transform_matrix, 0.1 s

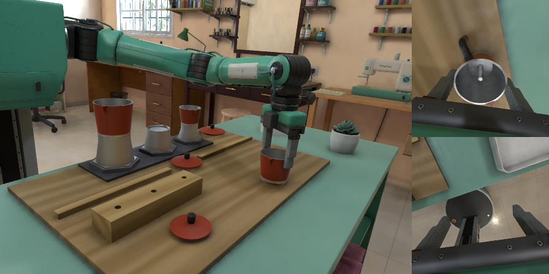R 380 -197 267, 1 0 -100, 0 -100 0, 110. L 725 452 79, 0 -1 -100, 95 -31 0, 81. Base. Camera 1099 -144 337, -69 65 -31, 67 74 6
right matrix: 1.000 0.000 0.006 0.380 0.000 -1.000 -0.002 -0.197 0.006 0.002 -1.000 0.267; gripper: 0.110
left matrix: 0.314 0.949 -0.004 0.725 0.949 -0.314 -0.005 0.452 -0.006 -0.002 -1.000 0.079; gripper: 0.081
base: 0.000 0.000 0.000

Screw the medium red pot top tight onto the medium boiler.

left matrix: 0.315 0.949 -0.003 0.725 0.949 -0.315 -0.005 0.452 -0.006 -0.001 -1.000 0.082; gripper: 0.072
